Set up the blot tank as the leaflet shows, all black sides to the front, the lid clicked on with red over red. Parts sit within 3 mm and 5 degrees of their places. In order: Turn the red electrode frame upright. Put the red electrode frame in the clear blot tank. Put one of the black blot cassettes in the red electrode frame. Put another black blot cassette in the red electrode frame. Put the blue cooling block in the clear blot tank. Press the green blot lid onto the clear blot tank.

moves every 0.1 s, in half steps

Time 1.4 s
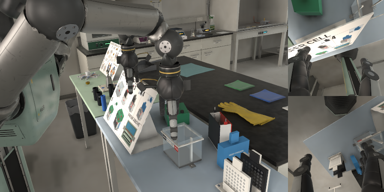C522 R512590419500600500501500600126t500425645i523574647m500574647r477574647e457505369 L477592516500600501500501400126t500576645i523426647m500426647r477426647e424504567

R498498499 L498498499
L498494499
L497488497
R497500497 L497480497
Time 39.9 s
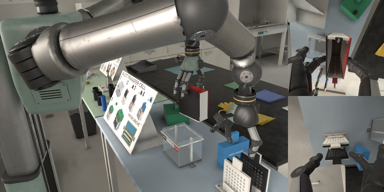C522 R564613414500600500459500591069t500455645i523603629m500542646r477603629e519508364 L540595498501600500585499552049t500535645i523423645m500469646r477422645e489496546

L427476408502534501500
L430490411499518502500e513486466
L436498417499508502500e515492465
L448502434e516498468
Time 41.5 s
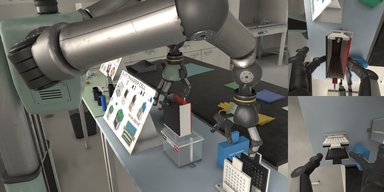C522 R564613414500600500459500591069t500455645i523603629m500542646r477603629e519508364 L521596473500600500591500541049t500535645i523423645m500469646r477422645e493493535

R496508500t500505500m500495501 L497500501
R496516500t500508500m500491500 L497504501
R496526500t500511500m500489500 L496506503499502502500
R496532500t500512500m500488500 L496508503
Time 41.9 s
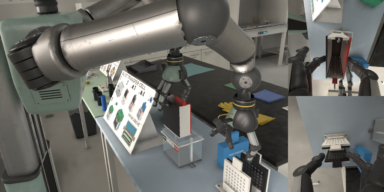C522 R563617414500600500459500591052t500463645i523603629m500533647r477603629e519510364 L521597473499600500591501540049t500535645i523423645m500469646r477422645e494494535

R496536500t500512500m500488500 L496508503
R497536501t500512500m500488500 L497510501
R496528500t500512500m500494500 L496512500
R497520501t500506500m500499500 L497516501
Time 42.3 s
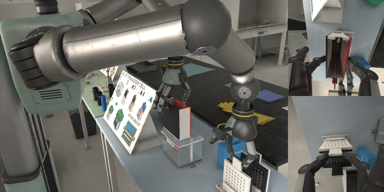C522 R563624414500600500459500591032t500473646i523603629m500523647r477603629e520515365 L521600473499600500591501540049t500535645i523423645m500469646r477422645e494496535

R497512501t500504498i500499501m500492497r500499501 L497524501
Rt500508497i500494505m500483494r500494505 L497534501
Rt500512495m500477491 L497548501
Ri500494505m500478492r500494505 L500560500e518536491
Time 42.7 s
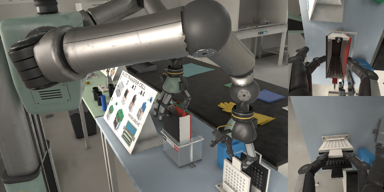C522 R563626414500600500459500591030t500475645i523598633m500523646r477598633e521516365 L521610473499600500592501540049t500535645i523423645m500469646r477422645e497501534

Ri500494505r500494505 L500566500e519540489
Ri500494505r500494505 L497568501e519546489
Ri500493505r500493505 L497560501e515542492
Ri500493504r500493504 L497550501e512536495
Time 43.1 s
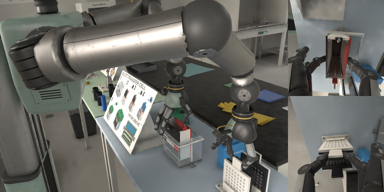C522 R563626414500600500459500591030t500474645i523591639m500523646r477591639e521516365 L521624473499600500592501540049t500535645i523423645m500469646r477422645e501510532

L497536501e508528497
Ri500494503r500494503 L497522501e505518498
Ri500493504r500493504 L498508499e503508499
Le501502498
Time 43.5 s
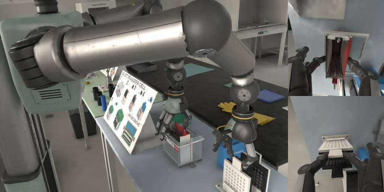C522 R563626414500600500459500591030t500474645i523584642m500522646r477584642e521516365 L521628473499600500592501540049t500535645i523423645m500469646r477422645e502514531

Ri500494503r500494503
R497498501 L497500501
R497496501 Lt500490499m500515497
R497486501 Lt500497499m500505499
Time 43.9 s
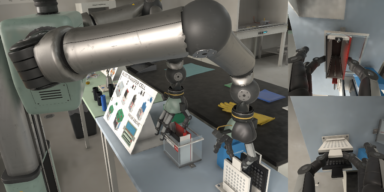C522 R563625414500600500459500591030t500474645i523579645m500522646r477579645e521516365 L521628473499600500592501540049t500535645i523423645m500469646r477422645e502514531

R497472501500498500500 L497498501t500501500m500499500
R496452503500490500500
R496434504500480500500e491454504 L497496501t500501500
R492416507500466500500 Lt500501500m500499500
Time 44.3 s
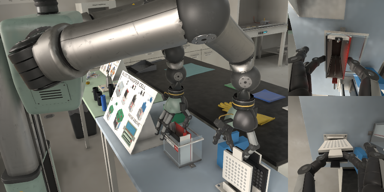C522 R563614414500600500449500586030t500474645i523578645m500522646r477578645e519510364 L521628473499600500592501540053t500537645i523423645m500467646r477422645e502513531

R487404513500450500500 L497494501t500503500m500498500
R482400522498432499500 L497486501t500507500i500492496m500492500r500492496
R478400531498416499500 L497474501t500510500i500486493m500489500r500486492
R470412543499404502500e478432536 L499458502i500486492m500490500r500481488
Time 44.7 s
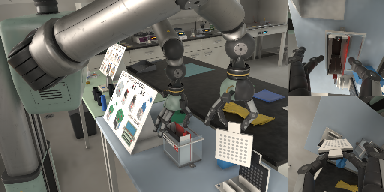C522 R559593420501600500411500547030t500474645i523578645m500522646r477578645e514495366 L521624473499600500592501540068t500544645i523413641m500459646r477412640e501512532

R463428551499398502500e479438543 L503444508t500505500i500484490r500487491
R460442558500394500500e481448547 L515436519i500488491r500489492
R455456563500392500500e483456547 L529436532500502500500i500491493
R454472566500394500500e485464553 L544444546500508500500r500496496
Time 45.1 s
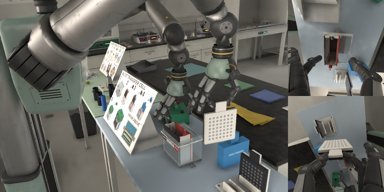C522 R551582433500600500405500469030t500474645i523578645m500522646r477578645e510483374 L526611478499600500592501539074t500547645i523401632m500455646r477398630e497503536

R451480572500392500500 L559456561500514500500
R450486573500392500500 L570476580500524500500i500497497r500499499
R449490575502392501500 L576490594500536500500e487490516
R445496580502394501500 L570496602499550497500r500497498e490506524
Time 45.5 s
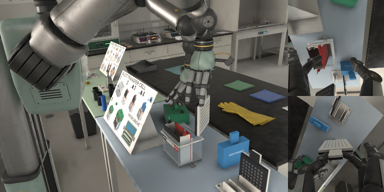C522 R542580447500600500448500415030t500474645i523578645m500522646r477578645e506476386 L540607493498600500597502523074t500547645i523399631m500455646r477400632e494499541

R441498582502396501500 L559496606500562496500i500497497r500496497e490526538
R443500579500408500500 L537500614502572496500r500498498e485536548
R446502572500422500500 L517500618502578496500e478524549
R454504562502438501500 L496500619502582496500r500499499e464516558
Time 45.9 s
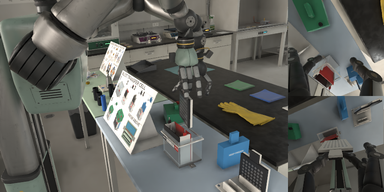C522 R529580466500600499522499402030t500474645i523578645m500522646r477578645e502473401 L549606521500600500593500464074t500547645i523400631m500455646r477399631e489504551

R465502547502454501500 L477498614501582498500e454518564
R476502530502472501500 L458498611501582498500e445512566
R485502517501486498500 L448500608502580496500e437516569
R490502506501494498500 L444516595501576498500e441522560
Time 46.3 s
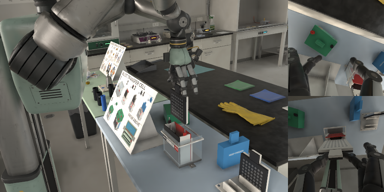C522 R525581473500600500540499408030t500474645i523578645m500522646r477578645e499472408 L540607546500600500556500417075t500547645i523400631m500455646r477399630e476507567

R493500501 L446534581501570498500e448532550
R496500498 L457546564501560498500e461538538
R499502497502500501500 L468554547503548499500e479546525
L481556529502536501500
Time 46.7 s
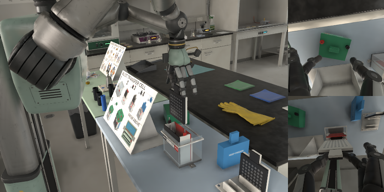C522 R524582474500600500540500408030t500474645i523578645m500522646r477578645e500473408 L532617558500600500520499402075t500547645i523400631m500455646r477399630e466515576

R500498496500500500500 L488556514500526500500
L494540504501516498500
L496524500
L497510496500502500500
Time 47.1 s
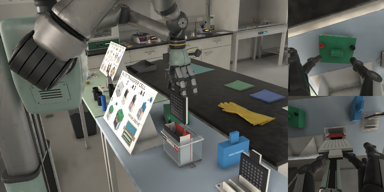C522 R525582473500600500540500409030t500474645i523578645m500522646r477578645e500473408 L531627561500600500507500400075t500547645i523400631m500455646r477399630e467519577

L497502496
hold
hold
hold
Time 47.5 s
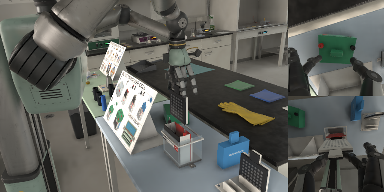C522 R525582473500600500540500409030t500474645i523578645m500522646r477578645e500473408 L531627560500600499506499400075t500547645i523400631m500455646r477399630e467520577

R497498496
R496498494 L497496496
hold
hold
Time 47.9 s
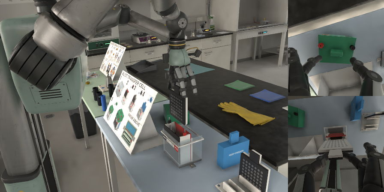C522 R524582473500600500540500409030t500474645i523578645m500522646r477578645e500473408 L531627560500600499507499400075t500547645i523400631m500455646r477399630e467520577

R499498497
hold
R497500496
R497506496
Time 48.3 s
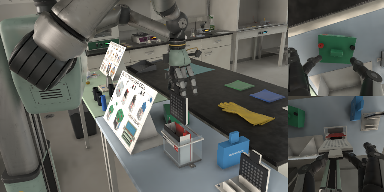C522 R524583473500600500540500409030t500474645i523578645m500522646r477578645e500473408 L531627560500600499507499400075t500547645i523400631m500455646r477399630e467520577

R499512497
R499518497498500499500
R499520497
R499520497
